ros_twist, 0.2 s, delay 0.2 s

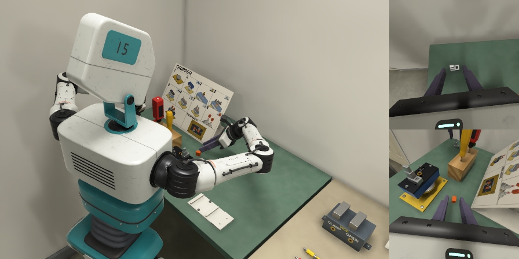R 553 -48 62, -8 71 -69, 99 11 0, 34. L 474 370 65, 8 49 -87, 98 -18 -1, 53. Base. Camera -569 -616 1068, 71 39 -59, 51 -86 4

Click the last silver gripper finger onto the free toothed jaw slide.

right_twist: {linear: {x: 0.000, y: 0.000, z: 0.000}, angular: {x: 0.00, y: 0.00, z: 0.00}}
right_gripper: {position: 0.034}
left_twist: {linear: {x: 0.005, y: 0.018, z: -0.036}, angular: {x: 0.00, y: 0.00, z: 0.00}}
left_gripper: {position: 0.053}
cmd_vel: {linear: {x: 0.000, y: 0.000}, angular: {z: 0.00}}
